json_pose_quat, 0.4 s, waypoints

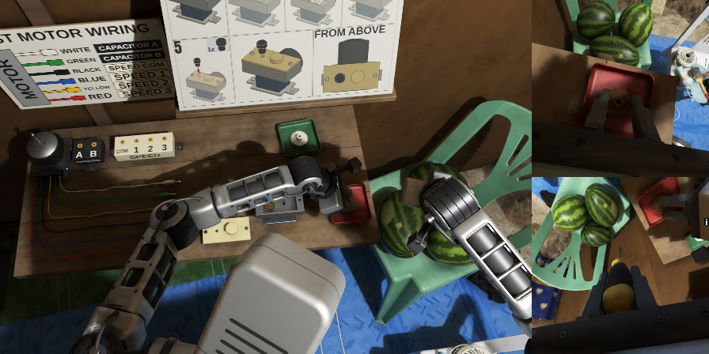R 476 -279 1027, 47 -6 -88, 5 100 -4, 29. L 520 -158 821, 17 -55 -82, -96 -30 0, 30. Base. Camera 77 -43 1860, 40 8 -91, 20 -98 0
{"right": {"position": [0.476, -0.279, 1.027], "rotation": [0.241, 0.020, 0.970, -0.025], "gripper": 0.029}, "left": {"position": [0.520, -0.158, 0.821], "rotation": [0.180, 0.768, -0.565, 0.242], "gripper": 0.030}, "base": [0.000, 0.000, 0.000]}

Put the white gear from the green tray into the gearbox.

{"right": {"position": [0.476, -0.279, 1.028], "gripper": 0.019}, "left": {"position": [0.565, -0.109, 0.847], "rotation": [0.155, 0.818, -0.481, 0.275]}}
